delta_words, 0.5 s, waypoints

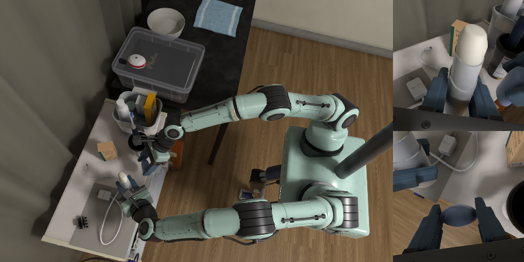R -106 962 328, -46 84 -30, -39 11 91, 48. L -168 955 262, -50 46 73, 84 5 55, 32. Camera 1068, 7 89 44, 100 -8 0

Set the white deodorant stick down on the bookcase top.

R left 33 down 62 near 16 tipaway 6 cw 4 tipleft 2 close 10 L left 26 down 2 near 2 tipaway 2 ccw 2 tipleft 1 close 10
